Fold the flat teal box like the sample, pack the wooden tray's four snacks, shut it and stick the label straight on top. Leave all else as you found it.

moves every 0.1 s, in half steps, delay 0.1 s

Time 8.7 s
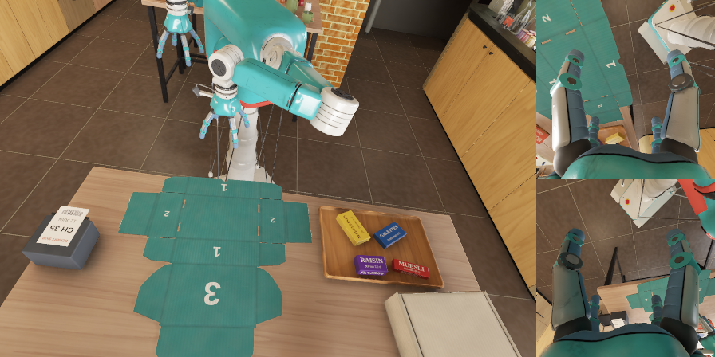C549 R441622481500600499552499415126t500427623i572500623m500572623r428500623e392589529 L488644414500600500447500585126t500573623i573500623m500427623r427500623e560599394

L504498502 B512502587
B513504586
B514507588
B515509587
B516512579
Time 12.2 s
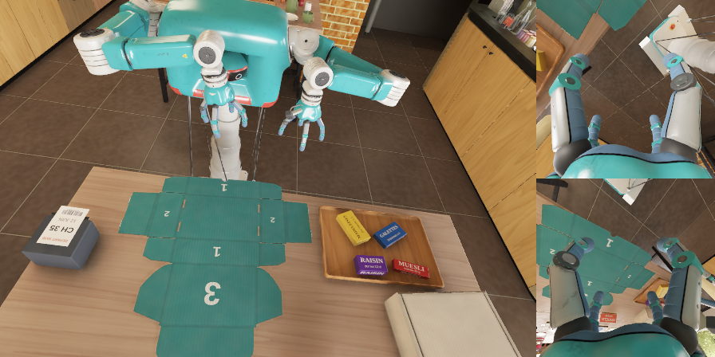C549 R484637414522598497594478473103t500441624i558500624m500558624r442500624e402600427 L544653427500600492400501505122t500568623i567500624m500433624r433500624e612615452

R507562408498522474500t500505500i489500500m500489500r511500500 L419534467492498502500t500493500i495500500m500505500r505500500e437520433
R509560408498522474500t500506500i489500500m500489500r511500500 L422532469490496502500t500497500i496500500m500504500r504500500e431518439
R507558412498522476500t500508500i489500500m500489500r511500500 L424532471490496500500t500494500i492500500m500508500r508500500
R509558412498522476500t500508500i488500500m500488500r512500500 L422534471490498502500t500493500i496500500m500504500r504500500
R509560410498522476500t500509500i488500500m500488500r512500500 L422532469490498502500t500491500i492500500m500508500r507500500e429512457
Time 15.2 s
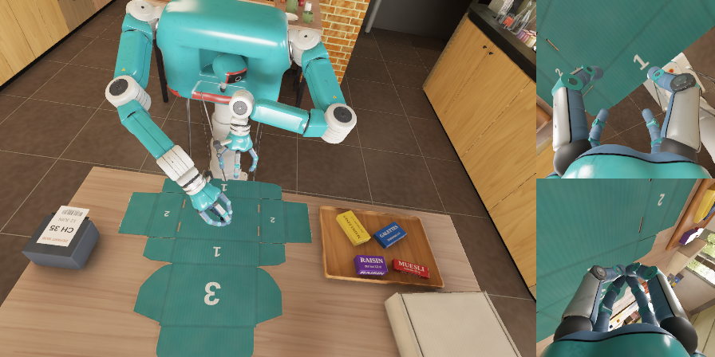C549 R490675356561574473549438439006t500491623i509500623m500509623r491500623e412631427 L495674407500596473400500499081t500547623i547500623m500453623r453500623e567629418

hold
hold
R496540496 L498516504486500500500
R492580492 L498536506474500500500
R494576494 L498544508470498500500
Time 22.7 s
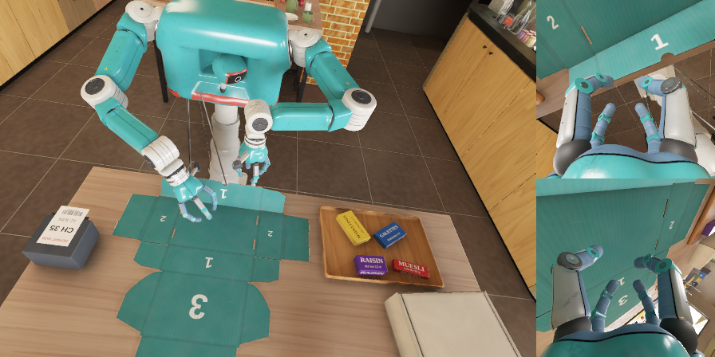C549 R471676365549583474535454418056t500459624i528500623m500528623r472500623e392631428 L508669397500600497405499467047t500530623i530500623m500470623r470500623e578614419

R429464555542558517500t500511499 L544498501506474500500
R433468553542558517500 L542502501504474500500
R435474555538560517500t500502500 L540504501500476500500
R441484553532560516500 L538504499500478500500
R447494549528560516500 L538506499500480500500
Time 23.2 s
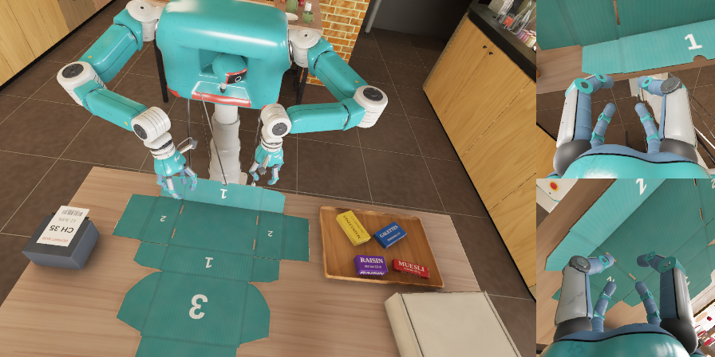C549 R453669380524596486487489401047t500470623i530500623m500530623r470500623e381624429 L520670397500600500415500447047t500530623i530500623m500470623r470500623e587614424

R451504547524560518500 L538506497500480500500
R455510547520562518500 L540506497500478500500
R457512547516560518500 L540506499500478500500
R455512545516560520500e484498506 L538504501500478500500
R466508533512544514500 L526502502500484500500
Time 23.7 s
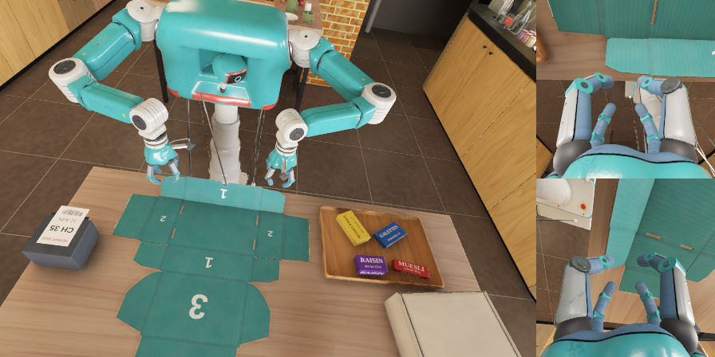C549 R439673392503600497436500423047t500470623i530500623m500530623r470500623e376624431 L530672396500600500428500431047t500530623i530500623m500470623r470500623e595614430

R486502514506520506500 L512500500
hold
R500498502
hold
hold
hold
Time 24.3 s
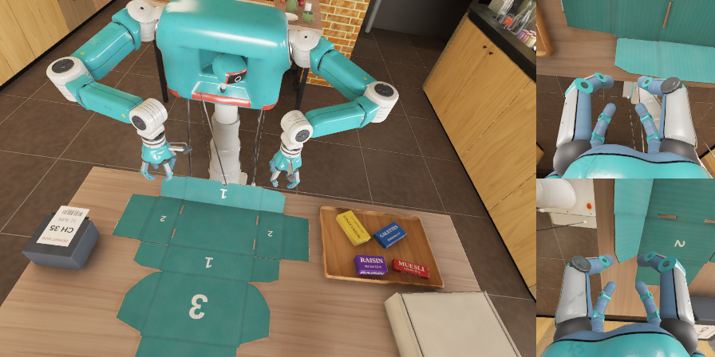C549 R437673394500600500430500429047t500470623i530500623m500530623r470500623e375624431 L532672396500600500430500429047t500530623i530500623m500470623r470500623e596614430

L498496504
hold
hold
R504494496t500501500i499500500m500499500r501500500 L496498506498500500500i499500500m500501500r501500500
R516482470496492498500t500509500i491500500m500490500r509500500 L474500518490502502500t500495500i495500500m500505500r505500500
R527474442490482496500t500503499i495500499m500494499r505500499 L452502533480504504500t500491500i491500500m500509500r509500500
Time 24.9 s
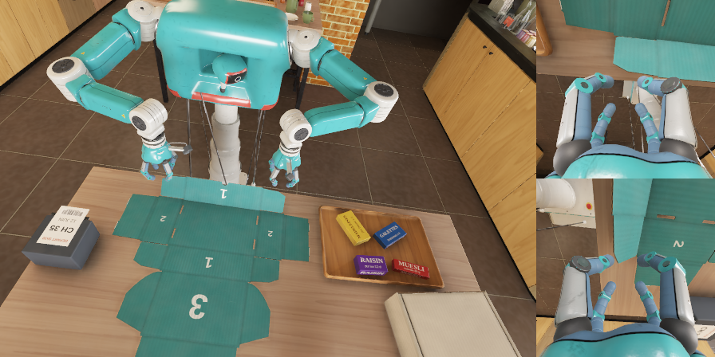C549 R438673393500600500430500428046t500471623i529500623m500530623r470500623e376624431 L531672397500600499430499429047t500530623i530500623m500470623r470500623e596614430

R539488437482466494500t500511496i484500494m500483494r517500494 L443502539476506506500t500492500i493500500m500507500r506500500
R545508443474452490500t500505500i495500500m500495500r505500500 L441502539476506506500t500494498i490500497m500510497r510500497
R547518447470444488500t500507501m500497501 L439504537476506506500t500498500i497500500m500503500r503500500
R547520447470442488500t500506502i501500503m500500503r499500503 L439504535476506506500t500491500i490500500m500510500r510500500
R547520447470442490500t500503501i498500501m500497501r503500501 L440508527476504506500t500491501i491500501m500509501r509500501
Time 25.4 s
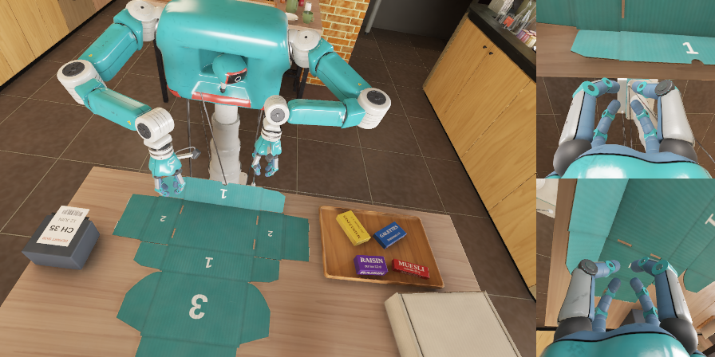C549 R451674374513597480468485407024t500482623i520500623m500519623r480500623e385624428 L513674406493596475426478436026t500520623i520500623m500480623r481500623e589620426

R545520449470444490500t500504500i496500500m500495500r505500500 L438512521478502506500t500496500i496500500m500504500r504500500
R545518449470444488500t500503500i495500500m500495500r505500500 L438516517480500506500t500495500i494500500m500505500r505500500
R545518447472442488500t500505500i495500500m500495500r505500500 L436516511480500506500t500496500i495500500m500505500r505500500
R547518445470442488500t500503500i495500500m500496500r505500500e536516497 L436520505480500506500e438532481
R547520447470442488500t500504498i494500497m500493497r506500497 L438522503480500506500t500498499i496500498m500504498r504500498
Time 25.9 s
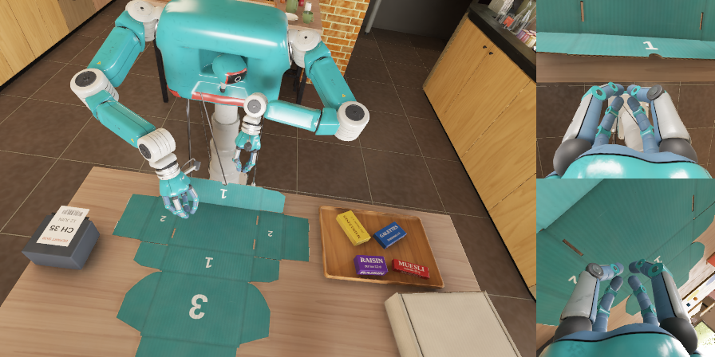C549 R464679359537587468516460410012t500488623i514500623m500513624r486500623e393629427 L495678409487589456428461443008t500511623i511500624m500489624r489500623e574629420

R543518449472446490500t500511494i484500491m500483490r516500491 L444520499482498504500t500492496i487500493m500512493r512500493
R541520451474450490500t500501500i498500499m500497499r503500499 L450520499486498504500t500498499i496500498m500504498r504500498
R531528464478462492500t500505498i491500496m500491496r509500496 L456518495488498504500t500494498i491500496m500509496r509500496
R520538480486474496500t500501500i497500500m500497499r504500499 L460518493488500504500t500499500i497500499m500504499r503500499
R508538492492488498500t500499501i503500502m500502502r498500502 L472516490492500504500m500503499r503500499
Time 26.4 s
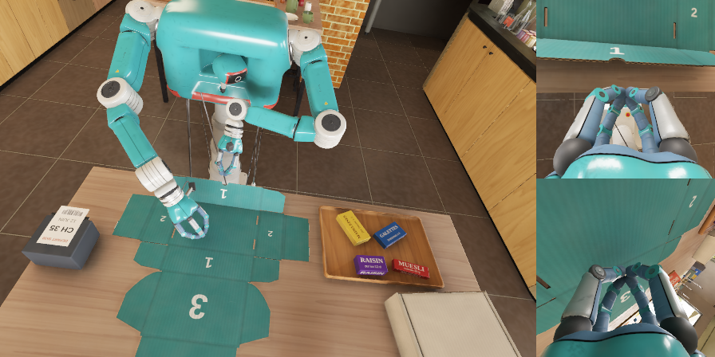C549 R473686349555577469543442431001t500492621i508500621m500507621r492500621e407633427 L483684408485582445430452447002t500508622i507500622m500493622r493500622e563636419

R502530498i502500501m500501501r499500501 L484510486496500502500t500501501i502500501m500499501r498500501
R498524500t500501499i499500499m500498499r502500499 L494508482
R500518502t500500501i500500501m500499500r501500500 L496508480498500500500r499500501
R500516502t500498502m500502501r499500501 L498508480
R500518502t500495503i503500501m500502501r498500501 L498508482
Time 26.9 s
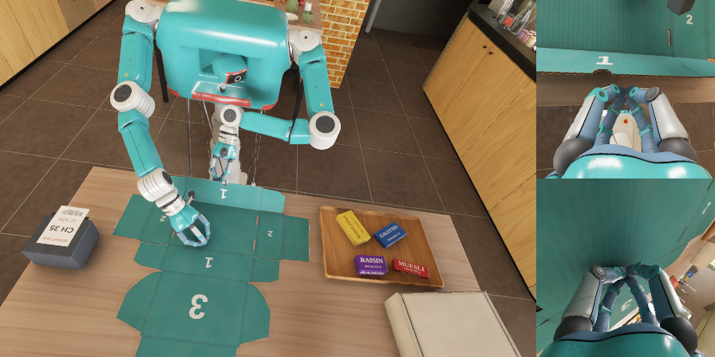C549 R474693348557576469544440433001t500494621i510500622m500508622r492500622e415636429 L479687403484580442431449449005t500510623i509500623m500491623r491500623e559638419

R500520502t500499501i496500498m500496498r504500499 L500504486
R500520504t500502499i491500495m500491495r508500496
Rt500501500i492500497r507500498
Ri494500497m500493497r506500498
Rm500494497
Rm500495497r505500498
Rt500499501i496500498m500496498r504500499
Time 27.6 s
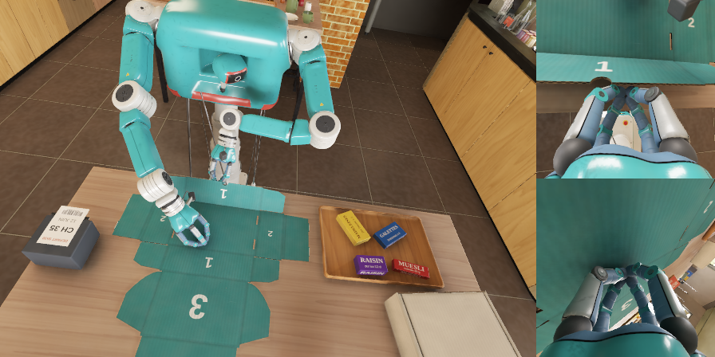C549 R474693347557576468544439434000t500496620i509500622m500507622r493500621e416636429 L479688401484580442431449449005t500510623i509500623m500491623r491500623e559638419

Rr503500499 L500500496
hold
Ri497500498
Rm500496498r503500500
hold
Ri496500498 L500492490
Rr504500499 L498474470
L497462456500500502500
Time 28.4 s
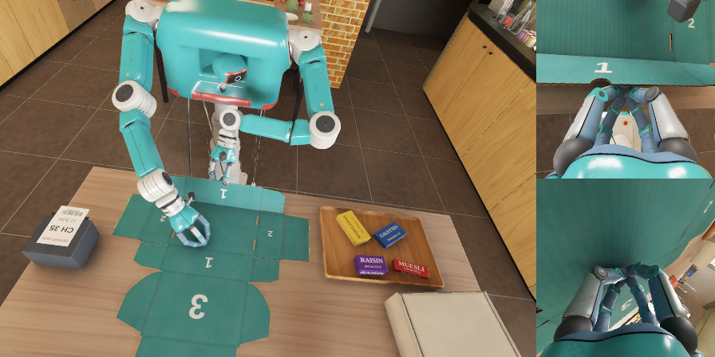C549 R474693347557576468544439434000t500496620i509500622m500508622r493500621e416636429 L479688400484580442431449449005t500510623i509500623m500491623r491500623e559638419

L497462452500500506500
L497472454502500510500
L497480452504500510500
L497486450504500508500
L497492448506502508500i501500501e508484496
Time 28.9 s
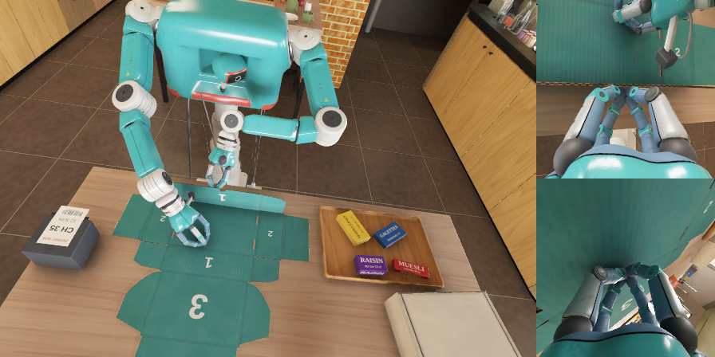C549 R474693347557576468544439434000t500496620i509500622m500508622r493500621e416636429 L478680387479580444434446448004t500509623i508500623m500491623r491500623e562632418

L497500448510502510500
L497508446512502510500
L499512442508502508500i504500502
L503512448t500504503i506500503
Lt500505503i507500504
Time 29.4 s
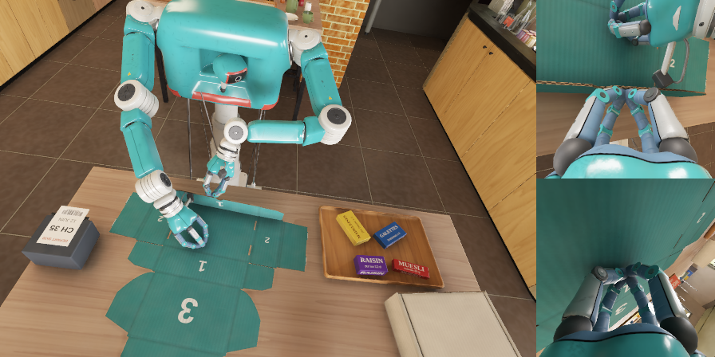C549 R473693346557576468544439434000t500496620i509500622m500508622r493500621e418635429 L476680379470583453436446445001t500505621i506500621m500490624r491500623e564630417

Lt500507503i508500504
Lt500508504i509500505
L508512474498498496500t500509504i510500505
L508508488494508496500t500506502i505500502m500504498r504500498
L506504504492516494500t500501500i499500499m500509495r509500495
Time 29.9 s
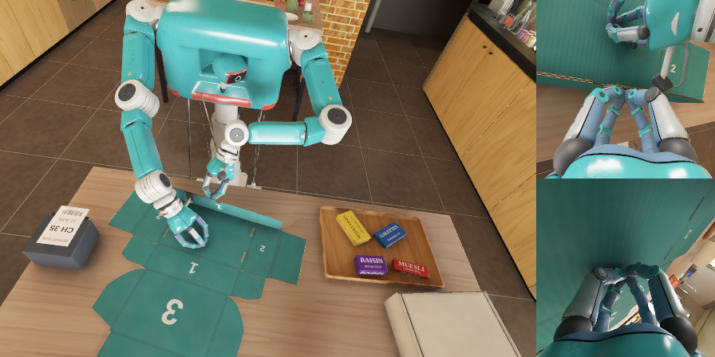C549 R473693346557576468544439434000t500496620i509500622m500508622r493500621e417635429 L476680379469583453434446448002t500506621i506500621m500490623r491500623e565630417

Rr504500499 L504500516492520494500t500497498i494500496m500513493r512500493
L500500532492518494500t500494497i490500494m500514492r514500492
L503510548488508490500t500491495i487500492m500516490r516500490
R504510508 L507518548488500488500i487500492
R502492508508504500500 L505518534492500492500t500492496
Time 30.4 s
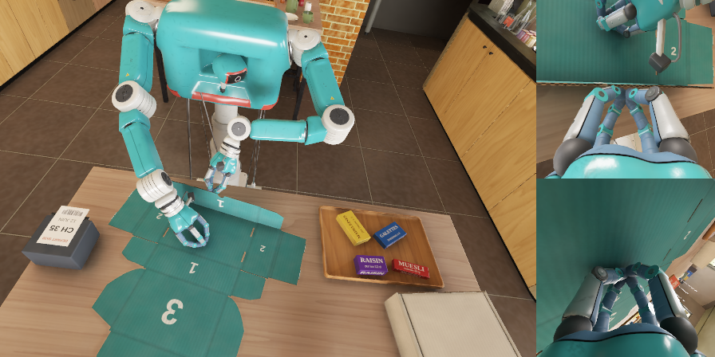C549 R474693347557576468544439434000t500496620i509500622m500508622r492500621e416636429 L477681387470580449425446461000t500507620i506500620m500493622r494500622e567630418

R500478508516518492500 L500512520i488500493
R494476502532544480500t500499500i497500499m500497498r504500499 L500508514500500496500m500514491r514500491
R488482500546566471500t500496502i500500501m500502501r499500501 L500508516t500493497i489500494m500514492r514500492
R486490500554578467500 L500510516500500496500t500495497i491500495m500511493r511500493
R486496498555582465500m500502501e474502502 L500508514t500501500i499500500m500502498r502500498
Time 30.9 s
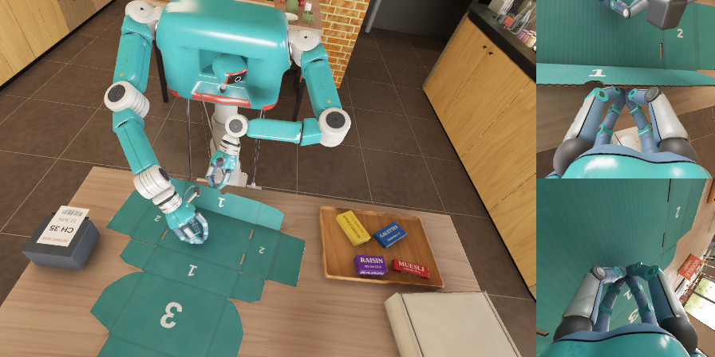C549 R472689347557575467498461408004t500491623i510500623m500508623r491500623e409637429 L478685392473580447423449462000t500506621i506500621m500493622r494500622e565634419

R486496498555584463500 Lt500503502i503500503m500497501r497500501
R486494498557584463500 L500498504i503500502
R488496498557584463500
R488496498557584463500
R488498498557584463500
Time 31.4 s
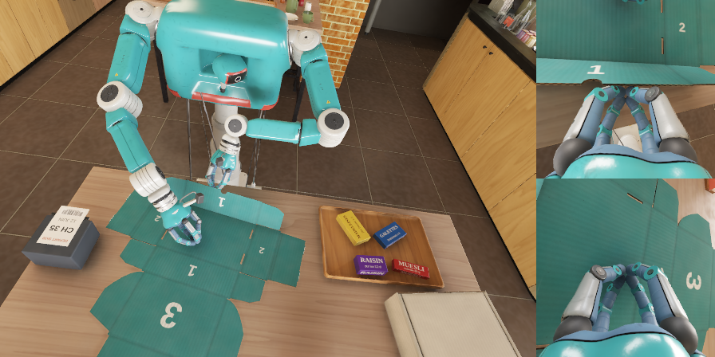C549 R468689346555574462428521434006t500490623i510500623m500509623r491500623e404638429 L478686393473580447423449462006t500510623i509500623m500491623r491500623e564634419

R486496498557584463500 Lt500499500i499500500m500501500r501500500
R486494498557584463500
R488496498552578467500e494496498
R492500498544566473500e500494498
R494506500532546480500
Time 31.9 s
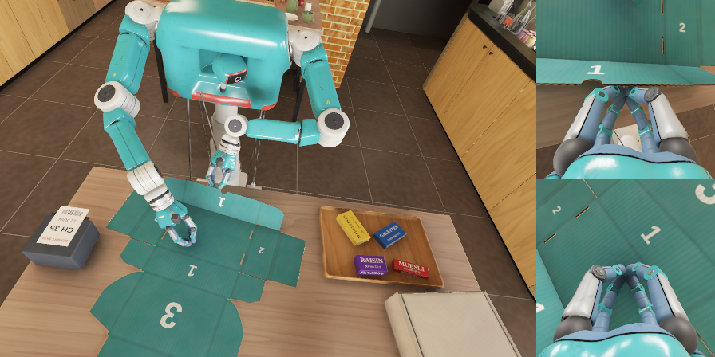C549 R465689345551576460421560515006t500490623i509500623m500509623r491500623e403638429 L478686393473580447423449462005t500509623i509500623m500491623r491500623e564634419

R498512502516522490500
R500516502
R500518502
R500516502
R500512504500500500500m500503501
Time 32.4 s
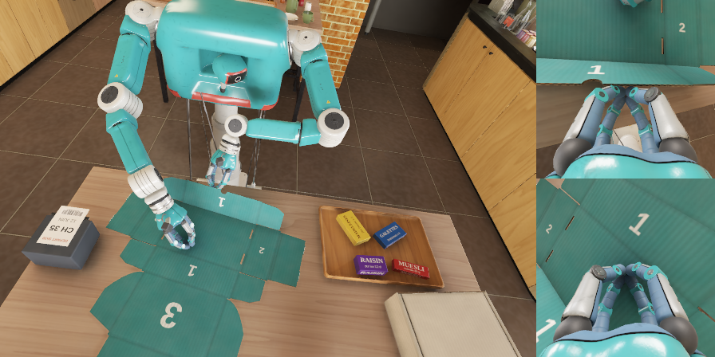C549 R464692345551577460426562526002t500490623i510500623m500506621r490500623e405639430 L478685393473580447423449462005t500509623i509500623m500491623r491500623e564634419

Rm500505502
Rm500506503
Rm500507503
R502512502m500508503
R502518502m500508504
R502522502m500509504 L498494492
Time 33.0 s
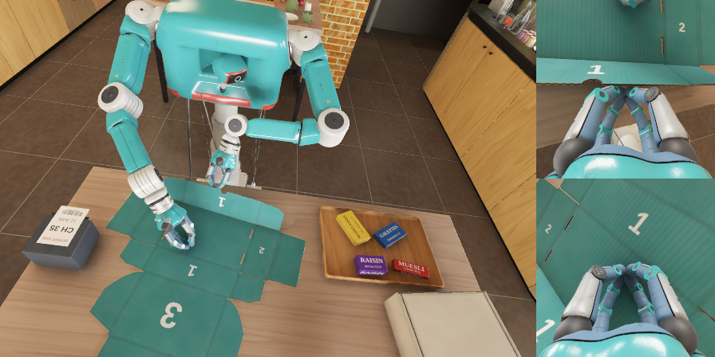C549 R464692345551577460426562526002t500490623i510500623m500506621r490500623e405639430 L478685393473580447423449462005t500509623i509500623m500491623r491500623e564634419

Rm500510504 L492484472
Rm500511505 L485476456500498502500e486476488
Rm500512505r500500501 L485474452500498506500
Rm500513505 L487478454502500508500i501500500
L491482452504502508500i501500500
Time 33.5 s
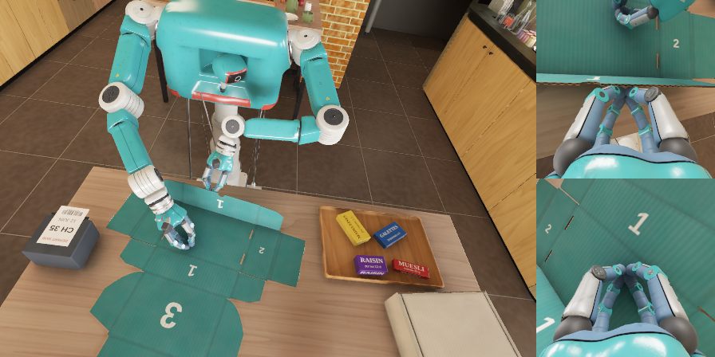C549 R464693345551576460426562526002t500490623i510500623m500506621r490500623e405639430 L475681386472580446424448461005t500509623i508500623m500491623r491500623e563630417

Rm500514506 L489488450506502508500
Rm500515506 L489498448506500508500
Rm500516506 L489506450508500508500
Rm500517506r499500501 L489512452508502508500i501500501
L489518454510502508500
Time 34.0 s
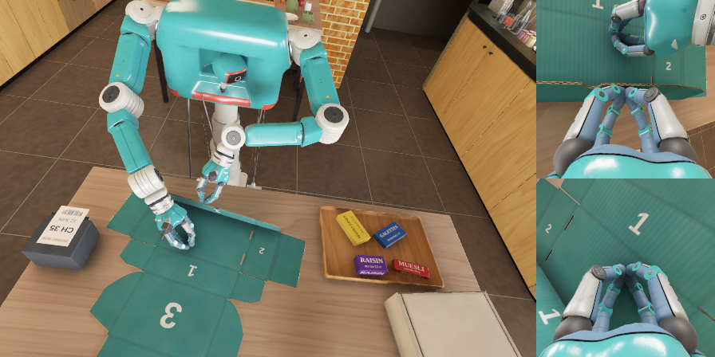C549 R464692345551576460426563526002t500490623i510500623m500506622r491500623e406639430 L472680374466581451428445459004t500508623i508500623m500491623r491500623e561629416

Rm500518506 L491526460510502506500t500501501
Rm500519507 L496524470510502506500t500501500
Rm500520507 L498516484t500501500
Rr498500501 L498512488
Rm500521507
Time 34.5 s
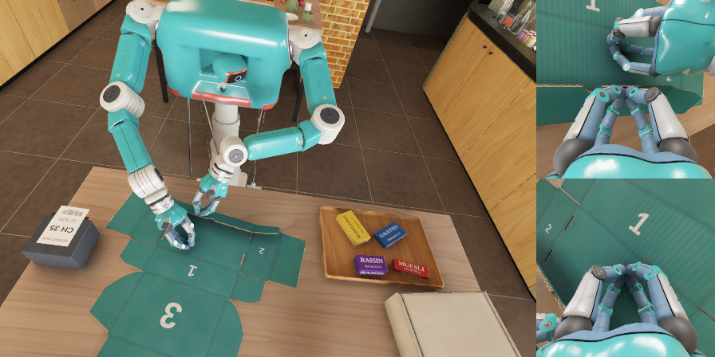C549 R464692345551576460426562526002t500490623i510500623m500506622r491500623e406639430 L470683367461582459430444456005t500509623i507500622m500491623r491500623e558630416

Rm500522507 Li503500502
Rm500523507 L498514486t500499500
L496522480502502502500i504500502m500501501
Rm500524507 L496526478504502502500
Rm500525507 L498522482
